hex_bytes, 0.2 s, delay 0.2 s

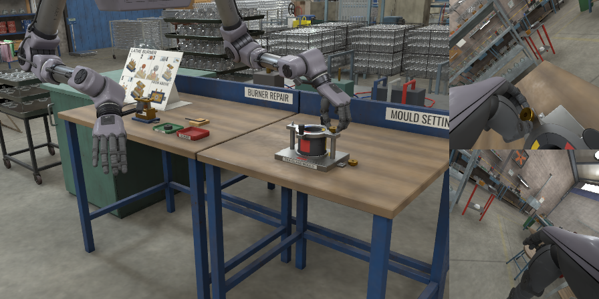R -276 411 1051, 6 96 -29, 21 -30 -93, 96, tips 15 -12 123, 26 105 124, 5 106 125, -16 106 122, -40 102 103. L 330 426 1376, 1 100 1, -70 0 71, 20, tips 14 -30 124, 22 -66 125, 5 -64 124, -12 -41 58, -27 -38 54. Base. Camera 552, -1 33 94, 100 4 0

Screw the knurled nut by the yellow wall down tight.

8008008008008008000008008008008008008008008008008008008008008008008057FB8007FA7F8CBFF3A800800800800800800800800800800800800800800800800800800
